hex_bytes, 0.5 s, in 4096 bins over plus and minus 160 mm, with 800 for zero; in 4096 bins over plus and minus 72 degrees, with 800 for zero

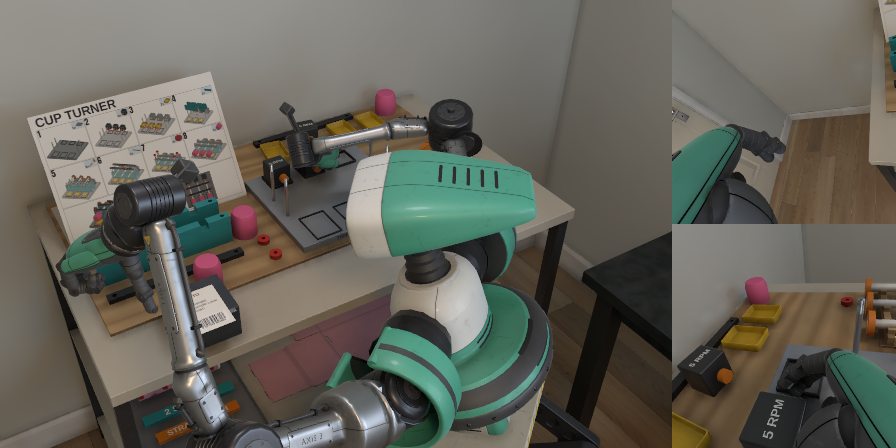R -69 993 1576, -36 72 60, 86 0 51, 72, tips 15 3 124, 24 90 126, 7 90 126, -10 41 64, -22 39 59. L -307 696 760, 0 100 0, 92 0 -38, 96, tips 15 12 123, 24 -105 124, 6 -106 125, -10 -40 66, -21 -39 59. Base. Camera 1064, 0 61 80, 100 1 0

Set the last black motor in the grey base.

AB48375CB8788558F43F18008008008008008008008008008007F481D800800800800800800800800800000800800800800800800800800800800800800800800800800800800
